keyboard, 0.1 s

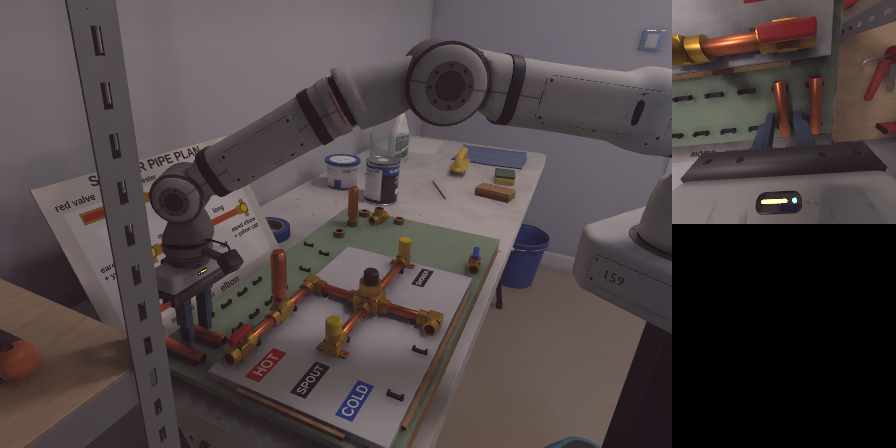R -205 449 604, 0 100 0, -48 0 -88, 26. Base. Camera 509, 1 40 91, 100 -3 0

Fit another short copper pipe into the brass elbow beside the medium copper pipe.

> x26
